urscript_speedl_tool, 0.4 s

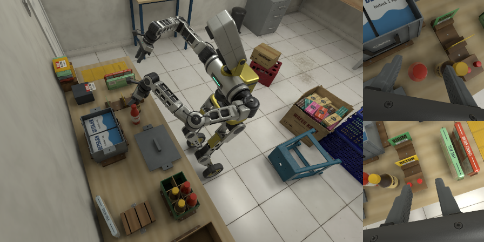R -193 772 1008, -49 85 -19, -34 1 94, 37. L -198 844 747, -55 83 11, 20 0 98, 65. Base. Camera 1067, 7 81 59, 100 -9 0

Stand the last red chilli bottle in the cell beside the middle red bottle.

speedl(in_tool([0.000, 0.000, 0.000, 0.00, 0.00, 0.00]), a=5) # right
rq_move(169) # right
speedl(in_tool([-0.046, 0.001, 0.075, 0.00, 0.00, 0.00]), a=5) # left
rq_move(104) # left
set_base([0.000, 0.000, 0.000])
